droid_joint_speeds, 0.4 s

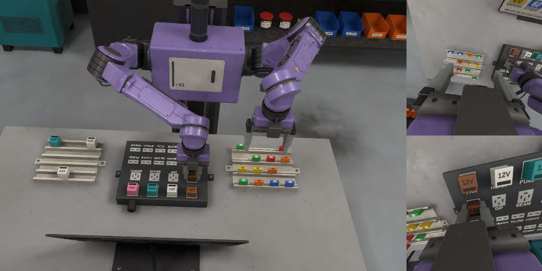R joints 122 9 63 80 -27 -93 86, 512 6 63, 0 0 -100, 2 -100 0, 28. L joints 148 19 39 66 6 -118 64, 546 203 258, 0 0 -100, 0 -100 0, 94. Torso joints 628. Base. Camera 1230 15 1030, -68 2 -74, -3 100 5

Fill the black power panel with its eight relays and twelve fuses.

[0.01, 0.02, 0.06, 0.00, 0.02, -0.08, 0.04, 1.00, 0.02, 0.01, 0.00, 0.02, 0.00, 0.00, 0.01, 0.00, -0.001, 0.000, 0.000, 0.000]
